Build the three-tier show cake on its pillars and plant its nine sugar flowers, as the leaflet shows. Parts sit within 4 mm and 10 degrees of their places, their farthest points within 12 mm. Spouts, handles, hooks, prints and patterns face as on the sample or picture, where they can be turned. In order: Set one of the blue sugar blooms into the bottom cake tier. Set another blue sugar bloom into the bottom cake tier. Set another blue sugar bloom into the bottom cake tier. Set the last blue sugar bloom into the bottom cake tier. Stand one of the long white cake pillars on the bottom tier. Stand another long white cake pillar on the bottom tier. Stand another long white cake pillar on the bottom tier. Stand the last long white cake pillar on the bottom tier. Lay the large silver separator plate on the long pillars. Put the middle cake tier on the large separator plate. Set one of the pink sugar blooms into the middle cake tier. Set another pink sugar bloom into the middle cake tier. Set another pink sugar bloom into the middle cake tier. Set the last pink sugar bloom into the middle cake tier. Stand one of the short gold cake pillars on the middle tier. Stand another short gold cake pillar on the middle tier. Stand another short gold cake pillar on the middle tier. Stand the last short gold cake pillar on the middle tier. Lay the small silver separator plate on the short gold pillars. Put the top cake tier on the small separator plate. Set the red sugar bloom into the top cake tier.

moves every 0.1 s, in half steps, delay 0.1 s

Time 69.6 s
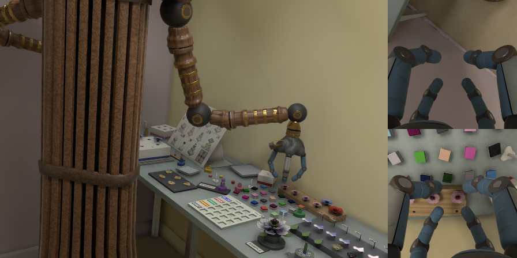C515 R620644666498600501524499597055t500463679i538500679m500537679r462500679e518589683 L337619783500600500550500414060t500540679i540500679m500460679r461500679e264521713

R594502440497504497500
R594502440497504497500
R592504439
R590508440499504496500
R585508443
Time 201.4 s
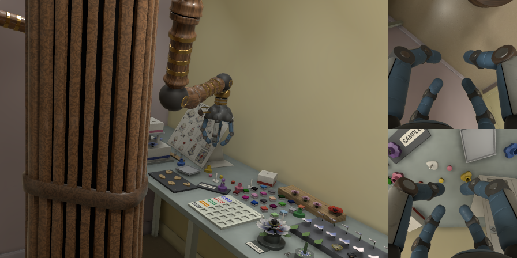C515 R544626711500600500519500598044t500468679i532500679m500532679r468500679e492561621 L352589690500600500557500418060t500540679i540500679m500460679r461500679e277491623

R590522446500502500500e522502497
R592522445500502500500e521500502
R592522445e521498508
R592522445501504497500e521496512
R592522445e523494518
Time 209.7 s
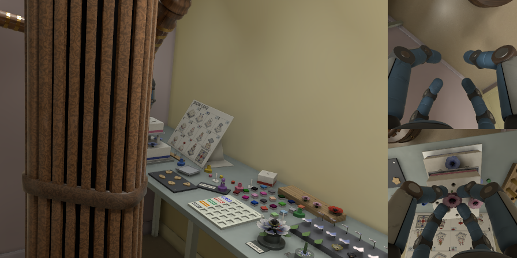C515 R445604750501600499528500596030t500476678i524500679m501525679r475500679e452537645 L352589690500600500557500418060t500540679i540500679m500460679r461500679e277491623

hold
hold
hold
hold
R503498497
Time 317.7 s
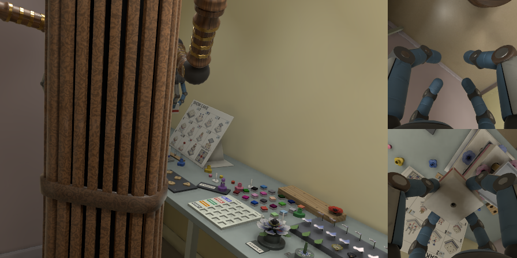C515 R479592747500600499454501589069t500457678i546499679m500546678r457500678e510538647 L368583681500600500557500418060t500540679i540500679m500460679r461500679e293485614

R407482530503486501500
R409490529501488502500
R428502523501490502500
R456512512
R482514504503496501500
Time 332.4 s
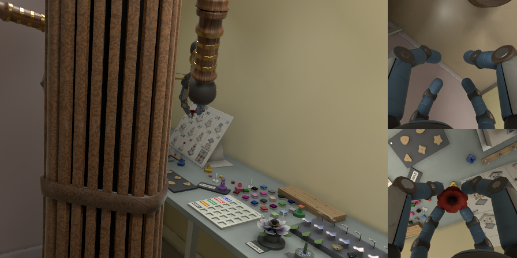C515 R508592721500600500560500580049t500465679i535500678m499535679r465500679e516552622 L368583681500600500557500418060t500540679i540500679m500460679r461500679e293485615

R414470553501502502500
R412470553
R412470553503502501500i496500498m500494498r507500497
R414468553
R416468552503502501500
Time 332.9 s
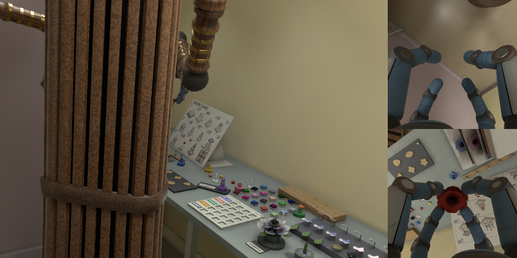C515 R483584737500600499561500579049t500465679i535500678m500535679r465500679e508542640 L368583681500600500557500418060t500540679i540500679m500460679r461500679e293485615

R415468555
R416470552501502502500
R421472548
R442478535
R465484522503500501500
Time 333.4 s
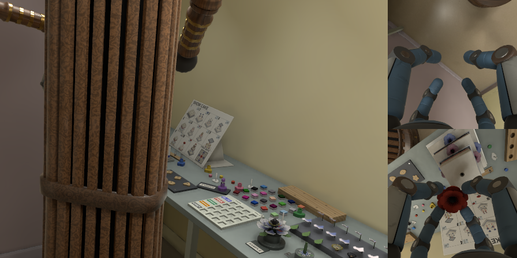C515 R459576753500600499563501578049t500466679i535500678m500535679r466500679e495527657 L368583681500600500557500418060t500540679i540500679m500460679r461500679e293485614

R486492509
hold
hold
hold
hold
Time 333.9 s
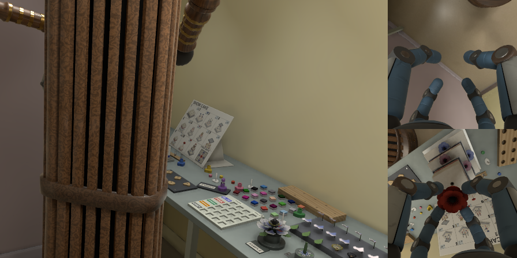C515 R454575756500600500563500578049t500466679i535500678m500535679r466500679e492523660 L369583681500600500557500418060t500540679i540500679m500460679r461500679e293485614

R501498497
hold
R503496497
hold
hold
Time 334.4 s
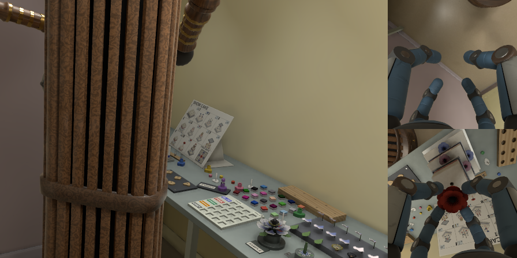C515 R454574756500600500563500578049t500466679i535500678m500535679r466500679e492523660 L368583681500600500557500418060t500540679i540500679m500460679r461500679e293485614

hold
hold
R503514495
R503530495
R503538495i495499499
R503536495
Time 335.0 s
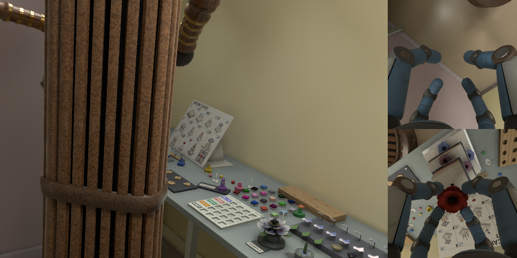C515 R454578756500600499563500578049t500466679i535500678m500535679r466500679e493523660 L368583681500600500557500418060t500540679i540500679m500460679r461500679e293485614

R503528495
R501518497
R501510497
hold
hold
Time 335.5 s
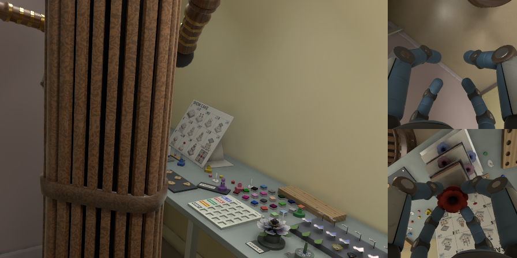C515 R454585756500600500563500578049t500465679i535499679m500535679r466500679e493524659 L368583681500600500557500418060t500540679i540500679m500460679r461500679e293485614

hold
Rt500503499i497500499m500497499r503500499
Rt500501500i499500500m500499500r501500500
Rt500499500i501500500m500501500r499500500
Rt500498500i502500500m500502500r498500500
Rt500497500i503500500m500502500r498500500
Rm500502500
Ri501500500
Ri499500500r499500500
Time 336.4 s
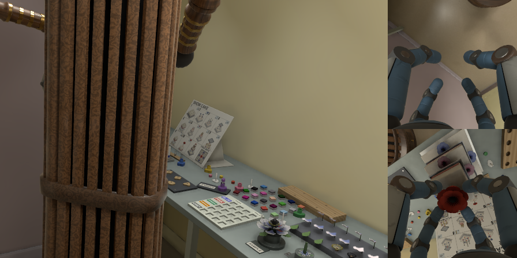C515 R454585756500600500563500578056t500462679i539499679m500538679r463500679e493524659 L368583681500600500557500418060t500540679i540500679m500460679r461500679e293485614

R503492495i499501500
R503482495
R503476497t500506500i495501500m500494500r506500500
R501472497
R501478497t500507500i495500500m500494500
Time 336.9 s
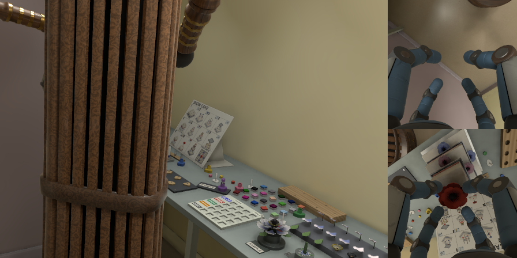C515 R454582756500600500563500578052t500465680i536500679m500536679r465500679e493524659 L368583681500600500557500418060t500540679i540500679m500460679r461500679e293485614

Rt500507500i495500500m500494500r506500500
Rt500506500i495500500m500494500r506500500
Rt500506500i495500500m500494500r506500500
Rt500507499i494500499m500493499r506500499
R501500497t500506499i495500499m500493499r506500499
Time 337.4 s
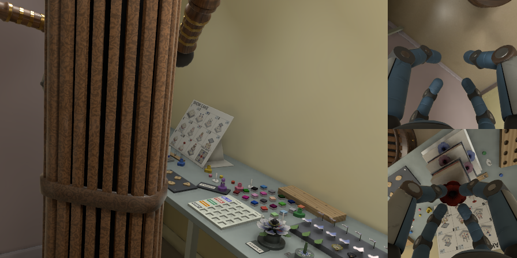C515 R454580756500600500563500578033t500474680i529500679m500527680r473500679e493524659 L368583681500600500557500418060t500540679i540500679m500460679r461500679e293485614

Rt500506500i495500500m500494500r506500500
R503500497t500505500i496500500m500495500r505500500
Rt500505500i496500500m500495500r505500500
Rt500506500i495500500m500494500r506500500
Rt500505500i496500500m500494500r505500500
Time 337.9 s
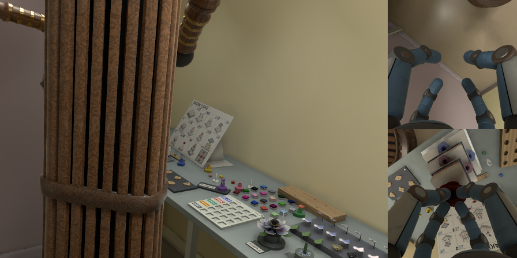C515 R454581756500600500563500578016t500483679i522500679m500519679r481500679e493524659 L368583681500600500557500418060t500540679i540500679m500460679r461500679e293485614

R501500496t500505500i495500500m500494500r506500500
Rt500505500i495500500m500494500r506500500
R503500497t500505500i495500500m500494500r506500500
R503502497t500506500i495500500m500493499r507500499
R501508497i495500500r507500499
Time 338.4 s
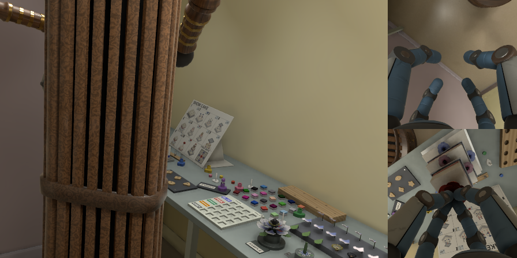C515 R454581756500600500563500578002t500490680i516500679m501512680r487500681e493524659 L368583681500600500557500418060t500540679i540500679m500460679r461500679e293485614

R501514497t500504499i494500500
R503518497i493500499m499495498
R503520497i492500498
R503520495t500507496i492500495m499491495r512499494
R501520496t500512493i484500490m499483490r519499489
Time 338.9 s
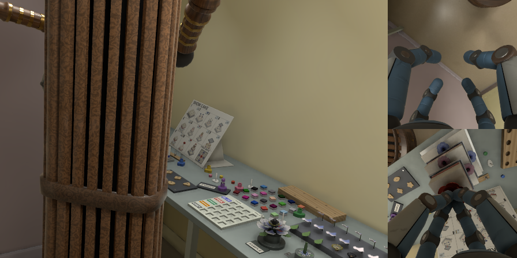C515 R454585756500600500563500578000t500491681i513500681m501511681r488501682e493524659 L368583681500600500557500418060t500540679i540500679m500460679r461500679e293485614

R501524496t500518488i475500483m499474483r528499482
R501526497t500526482i465500474m499464473r538499472
R501526497t500528480i462500471m499460469r542499468
Rt500525482i465500474m499464472r538500471
Rt500528480i462500471m499461469r541499468
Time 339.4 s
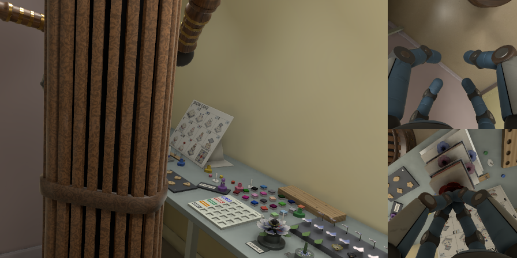C515 R455586756500600500563500578000t500493680i512500679m501508679r490501680e492523659 L369583681500600500557500418060t500540679i540500679m500460679r461500679e293485615

hold
hold
R501508496
R499486492
R494452481e506508494
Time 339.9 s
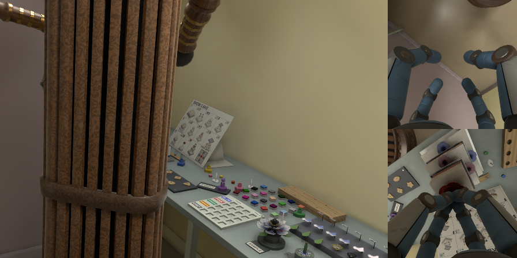C515 R455585756501600499563500578000t500493679i511500679m501508679r490501680e492523659 L368583681500600500557500418060t500540679i540500679m500460679r461500679e293485615

R486424463t500527481i463500472m499462470r540499469
R477436430t500514488i477500482m499478482r525499481
R468464407t500489497i505500495m499509498r493499497
R474484426t500470499i525500500m499528501r476499500
R487492460t500471501i523501501m499531501r472500500
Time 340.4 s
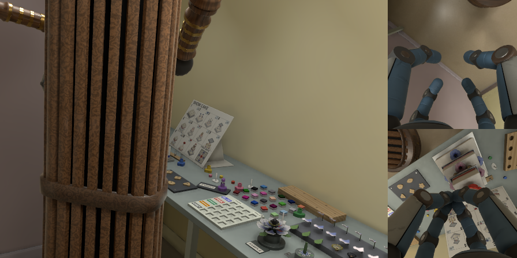C515 R448572741500600501563500578002t500488677i514499676m501510677r487500678e493531651 L368583681500600500557500418060t500540679i540500679m500460679r461500679e293485614

R493496479t500478502i523501503r476500501
R494496481
R493494479t500497500
R494494475
R491492473e510502499
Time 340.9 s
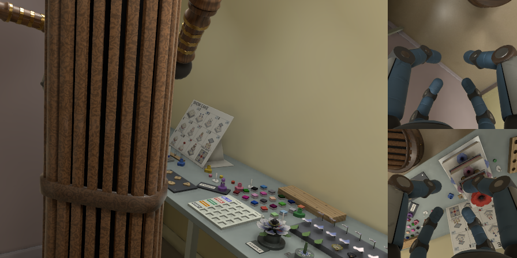C515 R446571735500600500563500578059t500461679i539500679m500539679r461500679e492534647 L369583682500600500557500418060t500540679i540500679m500460679r461500679e293485615

R491488478503500501500e535494516
R493492479500500500500e558490530
R495498472e554492525
R493498466e543494516
R493496473e527494512
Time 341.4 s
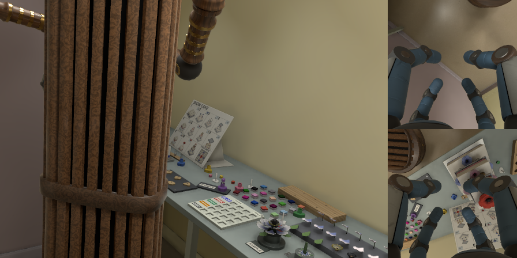C515 R443570728501600501563499578060t500460679i539500679m500540679r461500679e502535650 L369583681500600500557500418060t500540679i540500679m500460679r461500679e293485615

R497498484e511494509
R500498494
hold
hold
hold
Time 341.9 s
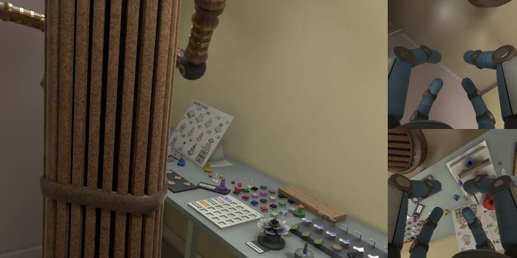C515 R442570726500600500563500578060t500460679i539500679m500540679r461500679e506534651 L368583681500600500557500418060t500540679i540500679m500460679r461500679e293485614

hold
hold
hold
hold
hold
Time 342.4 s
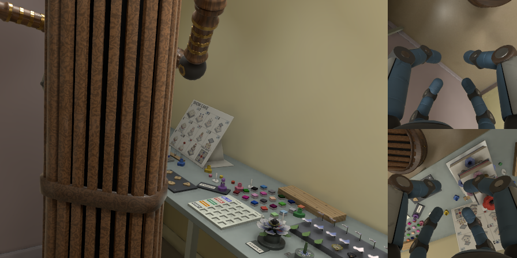C515 R442570726500600500563500578060t500460679i539500679m500540679r461500679e506534651 L369583681500600500557500418060t500540679i540500679m500460679r461500679e293485615

hold
hold
hold
hold
hold
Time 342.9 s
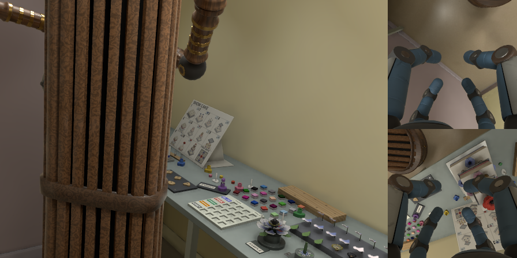C515 R442570726500600500563500578060t500460679i539500679m500540679r461500679e506534651 L368583681500600500557500418060t500540679i540500679m500460679r461500679e293485615

done
